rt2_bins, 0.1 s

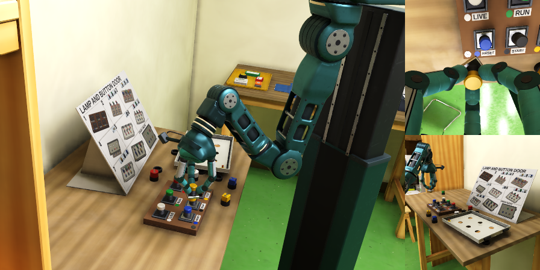R 388 -65 138, 0 0 -100, -99 -16 0, 16, tips 0 -16 152, 15 8 152, -14 8 152. Base. Camera 887 677 696, -52 -75 -42, -84 53 9

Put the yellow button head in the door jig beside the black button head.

0 114 113 126 128 129 110 254 128 128 128 128 128 128 128 128 128 128 128 128
